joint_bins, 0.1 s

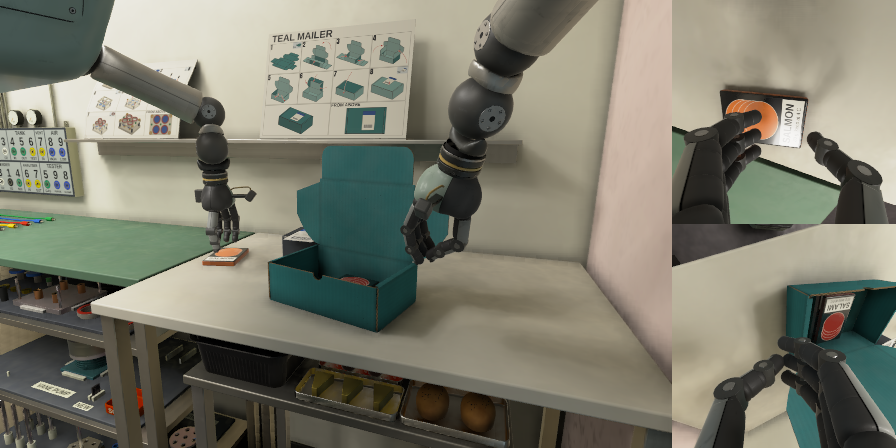R joints 90 63 -115 110 -42 -4 41, 522 -244 141, 24 35 -91, -9 94 34, 0, tips 0 -9 145, 23 3 146, 0 6 147, -23 2 146. L joints 79 44 -106 81 -63 -9 157, 572 324 60, 8 4 -100, -86 -51 -9, 52, tips 0 36 145, 23 -34 146, 0 -34 146, -23 -34 146. Torso joints 893. Base. Camera -60 -472 315, 80 56 -21, 57 -82 0

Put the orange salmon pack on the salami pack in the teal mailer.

128 128 128 128 128 128 128 0 128 128 128 128 128 128 128 128 128 128 128 128 126 127 128 126 130 127 127 106 128 128 128 128 128 128 128 128 128 128 128 128 128 128 128 128
